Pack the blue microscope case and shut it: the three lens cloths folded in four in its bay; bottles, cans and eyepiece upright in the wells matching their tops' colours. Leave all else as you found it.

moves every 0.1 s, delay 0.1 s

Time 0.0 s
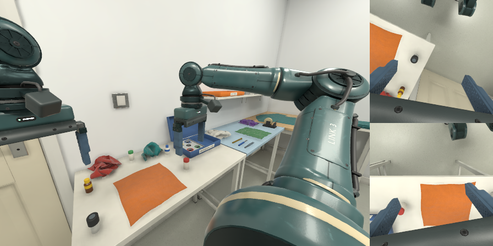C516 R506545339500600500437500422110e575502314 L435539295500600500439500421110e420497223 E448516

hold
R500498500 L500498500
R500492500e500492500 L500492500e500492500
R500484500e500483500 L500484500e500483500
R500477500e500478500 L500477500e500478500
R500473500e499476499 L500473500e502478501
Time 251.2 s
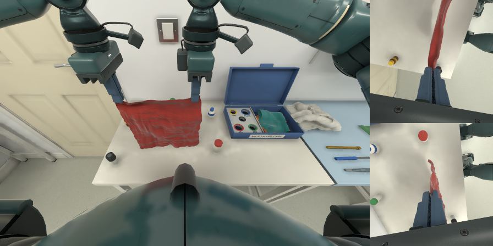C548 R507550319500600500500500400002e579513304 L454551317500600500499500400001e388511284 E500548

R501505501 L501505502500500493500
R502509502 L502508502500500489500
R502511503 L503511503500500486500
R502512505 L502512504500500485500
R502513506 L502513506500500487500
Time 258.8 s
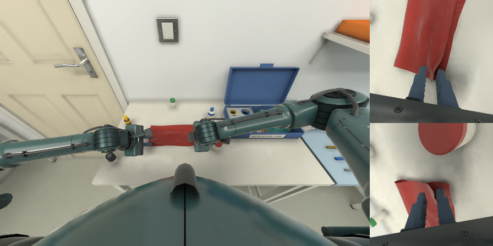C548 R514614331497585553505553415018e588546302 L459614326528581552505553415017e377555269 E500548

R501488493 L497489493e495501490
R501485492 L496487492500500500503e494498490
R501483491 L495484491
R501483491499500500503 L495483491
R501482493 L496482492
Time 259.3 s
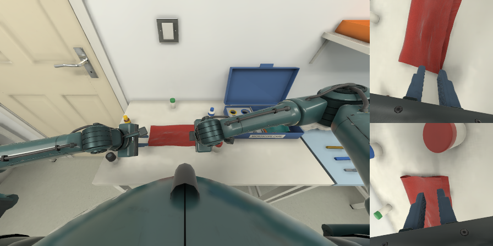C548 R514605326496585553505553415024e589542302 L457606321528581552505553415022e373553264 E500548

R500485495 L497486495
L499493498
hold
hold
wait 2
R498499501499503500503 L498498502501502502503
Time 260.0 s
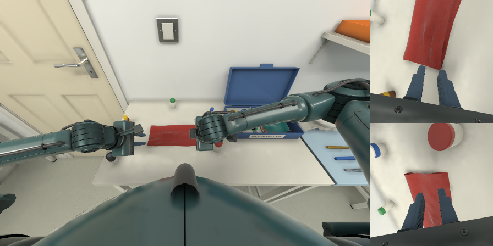C548 R514602325497585553505553415024e590541302 L456603320528581552505553415022e372551263 E500548

R496498502498507501506 L496496503501506504504
R494498503497511503500 L494495505502510506500
R494498504496514504504 L492493506502512508500
R493497504495515504500 L492492506502513509500
R492497504495516504504 L492492506502514509503
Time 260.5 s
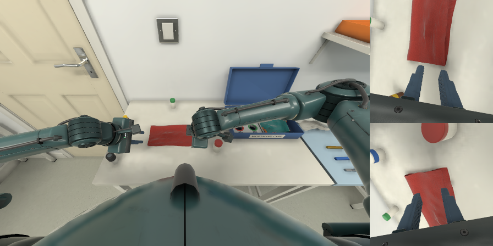C548 R512601326502587548487548413034e584542304 L453600323527582550486555417026e372548262 E500548

R492497504496516504500 L491493507502514509500
R492497505496515504504e488501504 L491493507503514509500
R492497505495515504500e487499504 L491492506503514509500
R492497505495515504503 L491492506502513509503
R492497505496516503500 L492492507502513509500
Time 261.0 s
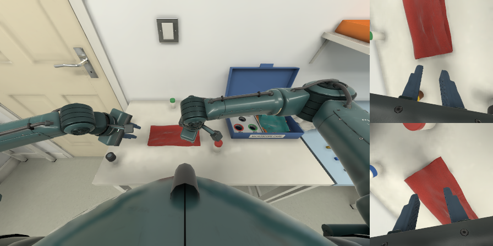C548 R507599329507592540459539417045e578543307 L449596326526585546457553427032e371545262 E500548

R492497504496516503504 L492492507502514509500
R492498504495515504500 L491493507502514509500
R492499505495515504503 L491494507503514509503
R491501505495515504500 L491495508503514509500
R491503504496515504503 L490496508502513509500
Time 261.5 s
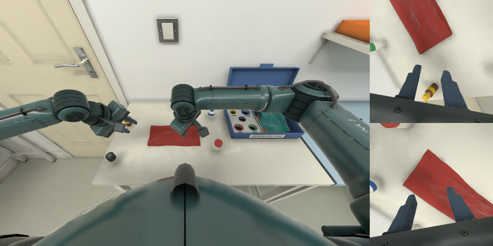C548 R503598331511595529434529430052e571546308 L444592330523587543432546444035e371542262 E500548

R491504504496516504500 L490498509502513509500
R490505505495516504503 L490499510502514509500
R489506505495515504500 L489500512502514509500
R490508505496515504503 L489501512503513509503e501494504
R490508505496515504500 L488502512503513509500e501496503
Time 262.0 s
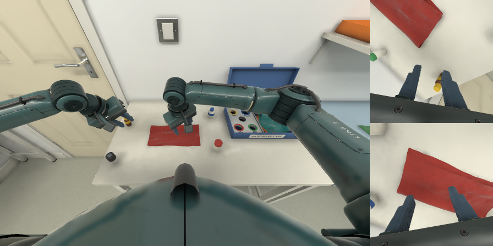C548 R498601334511598518415518450061e565550308 L439592335519589541413535465035e371541264 E500548

R490507505496515504503 L488501512502514509500e501498503
R489507504495516504500 L488503511502514509500
R489508504495516504503 L488502512503513509500
R489507505496515504500 L488502512502513509500
R490507505496515504503 L488502512502514509503
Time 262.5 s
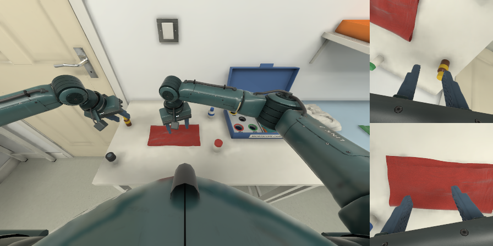C548 R492605336507600507403508476067e559554308 L432592341515590541403521490038e372540266 E500548

R490507505496515504500 L489502512502514509500
R491509504496514504500 L489502512503513509500
R494515503497509503500 L489502511502512508500
R497519501499504501500 L490502510502510507500
R499518500e499505498 L493501507502508506500
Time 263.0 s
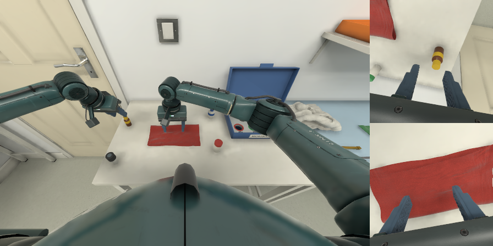C548 R488612338501600500400501498070e555558306 L426594348510591541401504516041e373540267 E500548

R500513500 L496500505501506504500
R500510500 L498500503
R500509500
R500507500
R500506500
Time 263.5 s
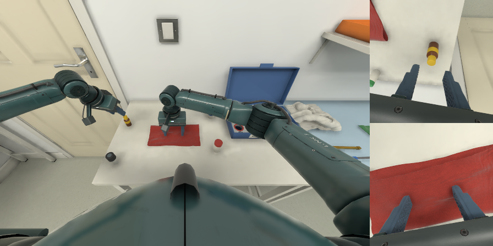C548 R488618338501600500400501498070e555560306 L424594349509591541402500521041e373540268 E500548

R500505500
R500503500
R500502500
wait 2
R500503500
R500503500500500501495
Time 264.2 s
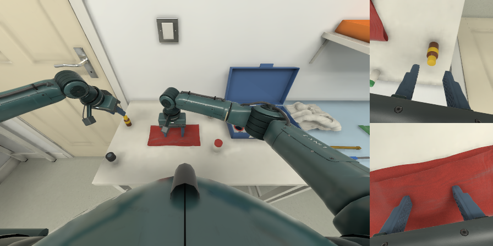C548 R488619338502600500400502498070e555561306 L424594349509591541402500521041e373540268 E500548

hold
hold
hold
R500503500499500501496
hold
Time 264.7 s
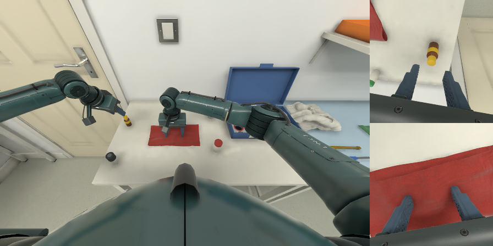C548 R488619338501600500400501498061e555561306 L424594349509591541402500521041e373540268 E500548

hold
R500503500500500501496
hold
hold
hold
R499503500500500501495
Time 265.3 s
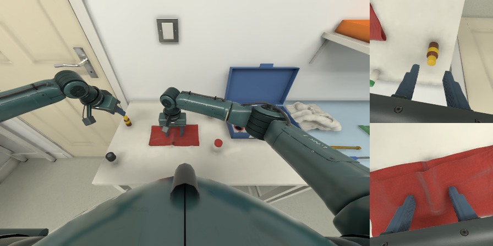C548 R488619338501600500400501499057e555561306 L424594349509591541402500521041e373540268 E500548

hold
hold
hold
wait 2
R500503500499500501495
hold
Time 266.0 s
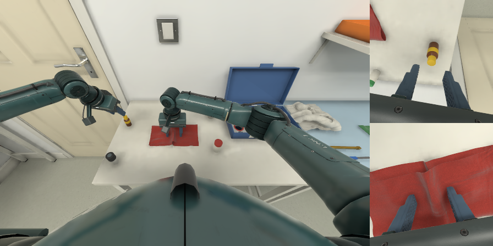C548 R488619338501600500400501499048e555561306 L424594349509591541402500521041e373540268 E500548

hold
hold
R499503499500500500495
hold
hold
hold
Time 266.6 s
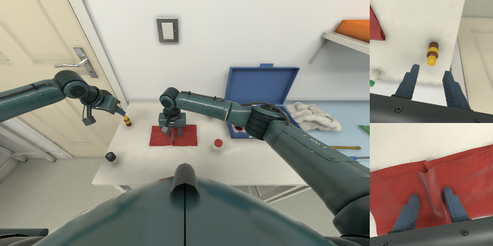C548 R488619338502600500400502499043e555561306 L424594349509591541402500521041e373540268 E500548

R500502500500500501495
hold
hold
hold
R500503500499500500494
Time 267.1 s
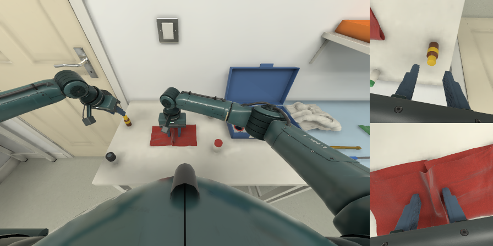C548 R488619338501600500400501499033e555561305 L424594349509591541402500521041e373540268 E500548

hold
R500503500500500501500
hold
R500503500500500501496
hold
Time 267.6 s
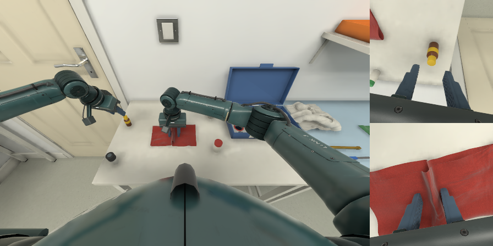C548 R488619338501600500400501499028e555561305 L424594349509591541402500521041e373540268 E500548

hold
hold
R500503500500500500494
hold
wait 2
R500503500499500500495
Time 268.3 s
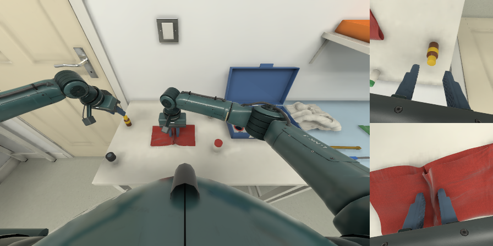C548 R488619338501600501400501499022e555561306 L424594349509591541402500521041e373540268 E500548

hold
hold
hold
R500503499500500501494
hold
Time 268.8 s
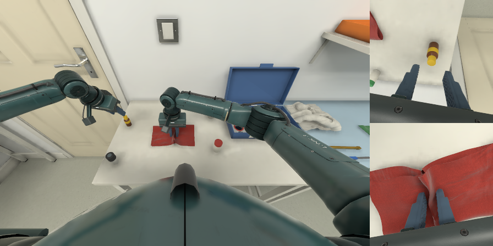C548 R488619338501600500400501499012e555561305 L424594349509591541402501521041e373540268 E500548

hold
R500503500
R500503500500500500495
hold
R501503500499500500503
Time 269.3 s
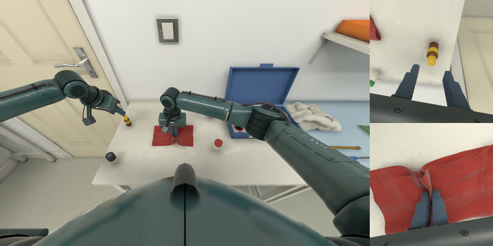C548 R488619338501600501400501499006e555561305 L424594349509591541402501521041e373540268 E500548

hold
R500503500500500500495
hold
hold
hold
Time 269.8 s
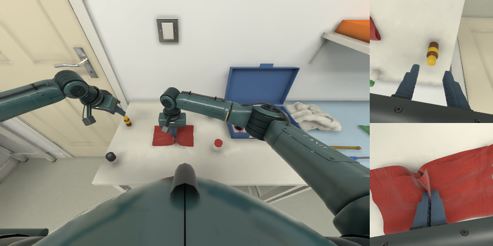C548 R487619338500600501400500499002e555561305 L424594349509591541402501521041e373540268 E500548

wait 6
L500504502
L501508503500500500497
L502513505
L502516507
L502517508
L502517508500500500496
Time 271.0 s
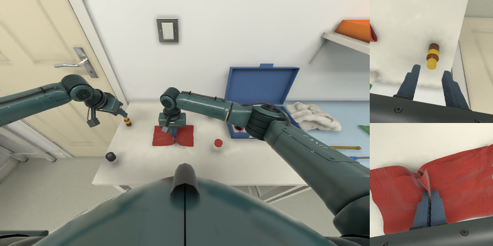C548 R487619338500600501400500499002e555561305 L425601352509591541402501521038e375543271 E500548

L501516507
L502514506
L501510505
L501507503
L500504502
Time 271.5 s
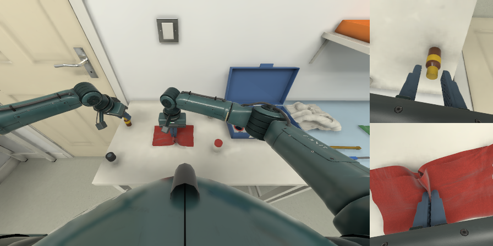C548 R487619338500600501400500499002e555561305 L426607355509591541402500521034e377545273 E500548

L500501501
hold
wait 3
L501500501
hold
hold
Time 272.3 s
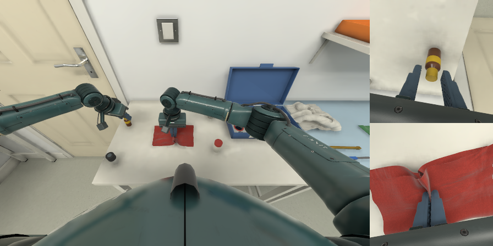C548 R487619338500600501400500499002e555561305 L426607355509591541402500521034e377546274 E500548

L500500500
hold
L500500500500500500497
hold
L500500500500500500497
hold
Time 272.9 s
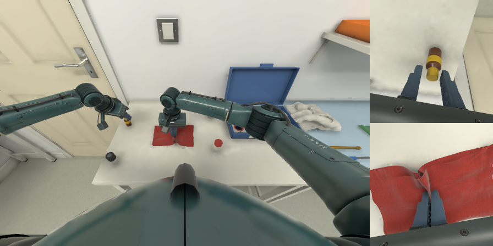C548 R487619338500600501400500499002e555561305 L426607355509591541402500521028e377545273 E500548

L500500500500500500497
hold
L500501501500500500497
hold
L500501500500500500497
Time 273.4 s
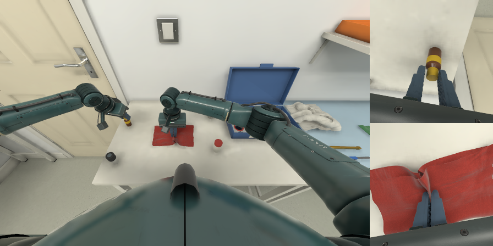C548 R487619338500600501400500499002e555561305 L426607355509591541402500521019e377546274 E500548

hold
L500500500500500500497
hold
L500500500500500500497
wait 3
R501497500 L500498501
R501491500 L500495501
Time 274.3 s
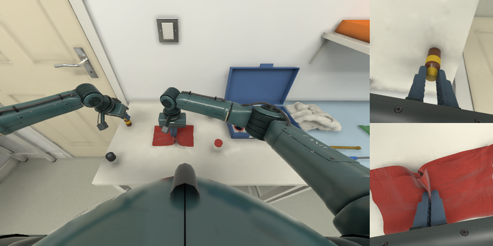C548 R488618338501600500400501499002e555561305 L426607355509591541402500521018e377545273 E500548

R501481500 L500492500
R501475500 L500490499
R500473500 L500489500
R500473500500501500500 L500489501
R500473500e501485504 L500489500
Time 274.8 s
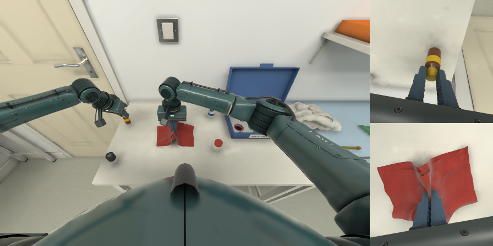C548 R488606338500600500400500499002e556556307 L426602355509591541402500521018e376544273 E500548

R501473500e502484504 L500490499
R502474501 L500490500
R504474502 L499489500
R507474502 L500489500
R509475502 L501489500
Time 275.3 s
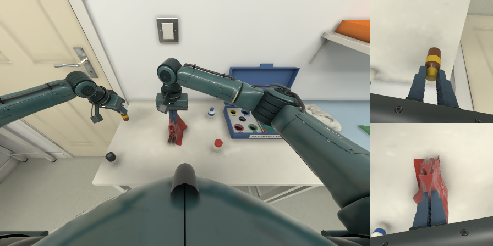C548 R490590339500600500400500500002e558548309 L426596355509591541402500521018e376542273 E500548

R511476504 L502490500500501500500e499493500
R513478504 L502491499
R516480505 L503492499500501500500
R519483505e517486500 L505493499500502500500
R520485506e518482500 L507493499
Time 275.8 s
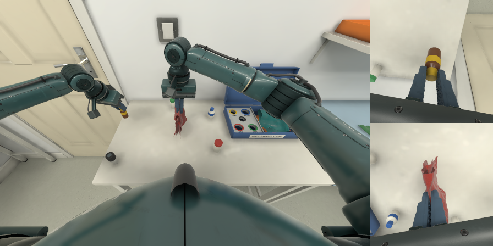C548 R497580341500600500400500500002e564542309 L428591355510591541403500523018e376540273 E500548

R521486507e518483499 L508493499500502500500
R522486506e518487498 L509494499500503500500
R522486506e517486498 L509494499500503500500
R522488507e517487497 L509494498500503500500
R523490508e517489496 L509493498500503500500e501497502
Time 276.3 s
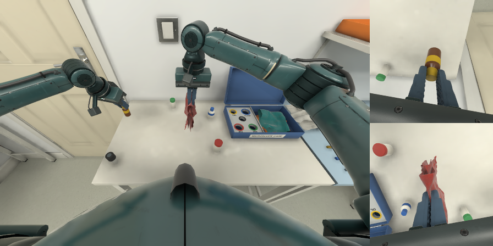C548 R509573344500600500400500500002e573534308 L432588354512591541404500528018e377539275 E500548

R524493508 L509494499500502500500
R525496509 L509495499500502500500
R525497509 L509494499500503500500
R525498509 L509494498500503500500
R522499508 L508494498500502500500
